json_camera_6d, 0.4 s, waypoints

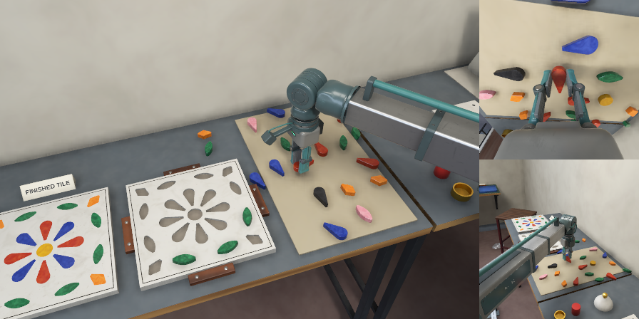R 155 8 1034, 3 71 70, -42 -63 65, 26. Base. Camera 780, -4 -71 -70
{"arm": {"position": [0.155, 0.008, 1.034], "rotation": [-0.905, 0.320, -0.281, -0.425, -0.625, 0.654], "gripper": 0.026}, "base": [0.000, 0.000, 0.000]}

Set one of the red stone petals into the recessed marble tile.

{"arm": {"position": [0.016, 0.041, 0.975], "rotation": [-0.930, 0.283, -0.236, -0.366, -0.645, 0.670], "gripper": 0.017}, "base": [0.000, 0.000, 0.000]}
